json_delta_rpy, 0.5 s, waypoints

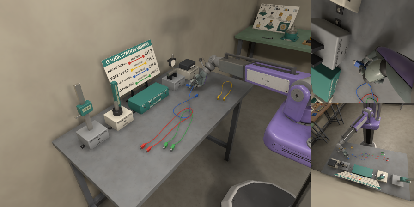R 749 -152 911, 35 92 -18, 9 -23 -97, 1, tips 19 54 114, 21 75 124, 3 66 125, -8 25 74, -19 28 73. Base. Camera 24 987 1720, 56 -59 -58, -76 -65 -6

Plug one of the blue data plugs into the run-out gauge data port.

{"arm": {"position": {"x": 20.2, "y": -0.9, "z": -3.3}, "rotation": {"roll": -0.3, "pitch": 0.1, "yaw": -0.1}, "grip": 0.00, "thumb": {"thumb_x": -0.5, "thumb_y": 16.3, "thumb_z": -12.4}, "index": {"index_x": -0.1, "index_y": -10.5, "index_z": -1.0}, "middle": {"middle_x": 0.7, "middle_y": -8.6, "middle_z": -2.8}, "ring": {"ring_x": 0.1, "ring_y": 0.5, "ring_z": 2.3}, "little": {"little_x": 2.6, "little_y": 0.5, "little_z": -1.1}}, "base": {"forward": -0.2, "left": 0.2, "turn_left": 0.0}}
